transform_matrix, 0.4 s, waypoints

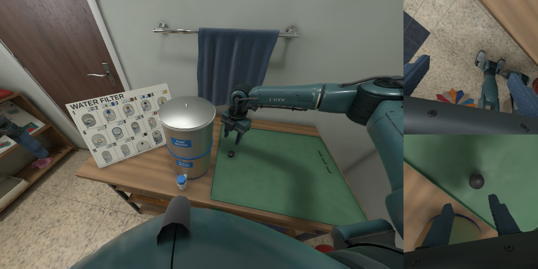R 504 -201 129, 1 -1 -100, -82 -57 0, 50. L 350 398 304, 1 0 -100, 18 -98 0, 110. Base. Head -8 45. Camera 110 -11 563, 70 -10 -70, -14 -99 0
right matrix: 0.572 -0.820 0.007 0.504 -0.820 -0.573 -0.007 -0.201 0.010 -0.002 -1.000 0.129; gripper: 0.050
left matrix: 0.984 0.178 0.007 0.350 0.178 -0.984 0.004 0.398 0.008 -0.002 -1.000 0.304; gripper: 0.110
base: 0.000 0.000 0.000
head: -0.140 0.779

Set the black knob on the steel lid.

right matrix: 0.636 -0.772 0.008 0.496 -0.772 -0.636 -0.003 -0.212 0.007 -0.004 -1.000 0.044
left matrix: 0.984 0.178 0.007 0.351 0.178 -0.984 0.004 0.398 0.008 -0.003 -1.000 0.304
head: -0.139 0.780
